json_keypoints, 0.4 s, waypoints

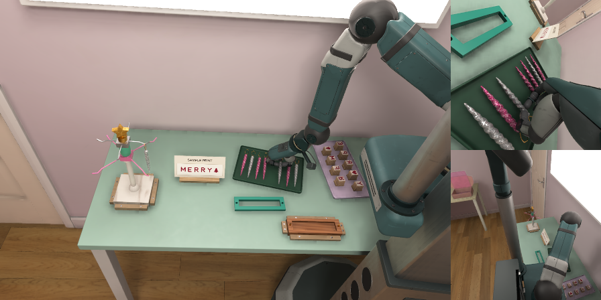R 295 358 5, 25 -20 -95, 12 98 -18, 1, tips 17 34 106, 18 57 108, 6 43 67. Base. Camera -490 537 872, 69 2 -72, 9 -99 6
{"arm": {"points": [265.3, 382.5, 118.7, 293.7, 347.8, 6.9, 296.2, 368.0, 3.2], "thumb": [17.4, 34.4, 105.9], "index": [18.4, 56.8, 108.2], "middle": [6.1, 43.3, 66.9]}, "base": [0.0, 0.0, 0.000]}

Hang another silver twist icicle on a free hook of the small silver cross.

{"arm": {"points": [261.2, 381.6, 119.5, 295.3, 355.3, 7.0, 297.8, 375.1, 5.0], "thumb": [17.6, 37.3, 104.5], "index": [18.5, 54.6, 106.8], "middle": [6.0, 43.2, 67.2]}, "base": [-0.1, 0.0, 0.000]}
